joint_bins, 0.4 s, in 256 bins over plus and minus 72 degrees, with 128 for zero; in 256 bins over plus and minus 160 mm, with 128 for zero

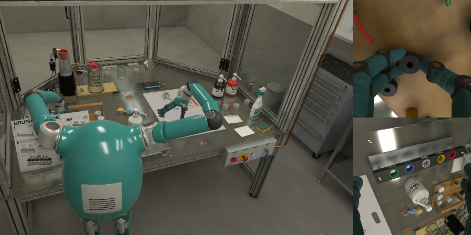R joints 74 132 -58 121 143 -83 -90, 243 -380 343, 4 41 -91, -20 90 39, 126, tips 0 -75 146, 12 74 147, -12 74 147. L joints 93 48 -116 61 -61 57 4, 566 302 25, 0 -1 -100, 95 -30 0, 15, tips 0 16 144, 12 -16 146, -12 -16 146. Torso joints 487. Base. Camera -1117 -80 1334, 79 -19 -58, -16 -98 11

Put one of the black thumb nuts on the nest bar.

128 128 128 128 128 128 128 255 128 128 128 128 128 128 128 128 128 130 128 125 129 130 127 128 0 128 127 127 128 129 128 128 129 128 128 128 128 128
